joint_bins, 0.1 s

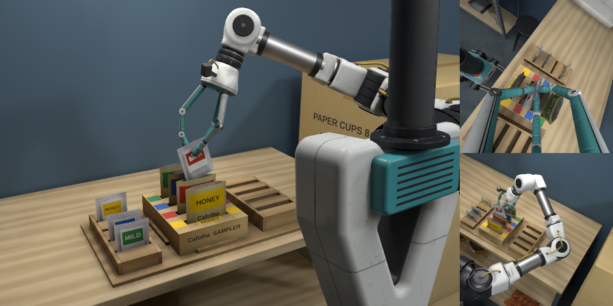R joints 95 34 -68 91 -75 89 -122, 537 24 209, -3 45 -89, 100 3 -1, 7, tips 0 -11 199, 9 5 198, -8 5 199. Torso joints 274. Camera -317 448 538, 81 -49 -33, -52 -85 0

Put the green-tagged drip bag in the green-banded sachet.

127 128 128 129 127 126 128 10 128 128 128 128 128 128 128 128 128 128
